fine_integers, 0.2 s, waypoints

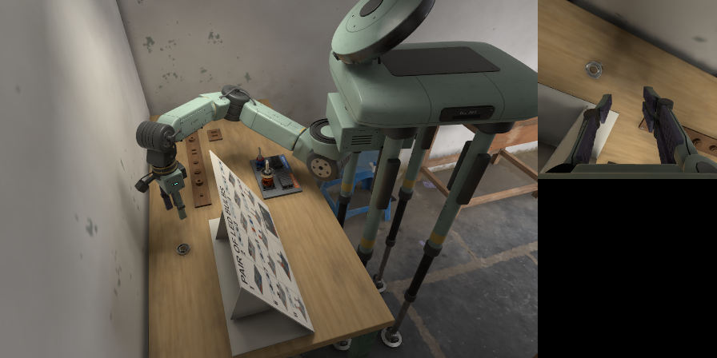R 688 132 972, 0 0 -100, 59 -81 0, 49. Base. Camera 441 821 1657, -2 -76 -65, -100 5 -3
68847,13221,97221,-29865,-9648,-25,4945,0,0,0

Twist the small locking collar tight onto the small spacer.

67693,20242,95752,-27825,-14531,-2,4946,-11,-7,-2
